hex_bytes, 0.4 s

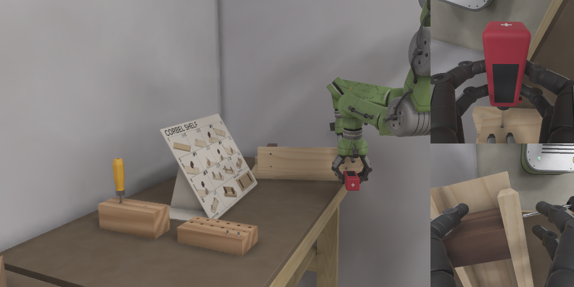R 491 328 1484, 16 99 -4, -42 3 -91, 88, tips 18 -52 147, 18 52 146, -18 52 147, -18 -68 143. L 443 368 1312, 6 98 18, -97 2 22, 34, tips 19 28 142, 18 -22 141, -18 -22 139, -18 28 144. Base. Camera 420, -1 17 98, 100 4 0

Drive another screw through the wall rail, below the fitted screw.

8078027FC8008008004C48008008008008008008008008008008008007F6800804800800800D99800800800800800800800800800800800800800800800
